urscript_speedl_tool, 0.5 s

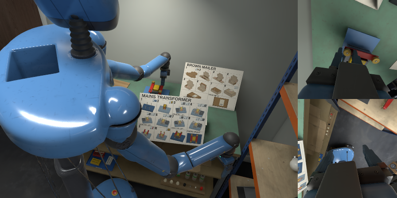R 409 984 608, 0 100 0, 38 0 -93, 94. L 147 969 1327, 0 100 1, -10 1 -99, 33. Base. Camera 1936, 3 65 76, 100 -4 0

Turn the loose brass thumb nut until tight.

speedl(in_tool([0.000, 0.000, 0.000, 0.00, 0.00, 0.00]), a=5) # right
rq_move(0) # right
speedl(in_tool([0.000, 0.000, -0.001, 0.00, -0.01, -2.09]), a=5) # left
rq_move(166) # left
set_base([0.000, 0.000, 0.000])
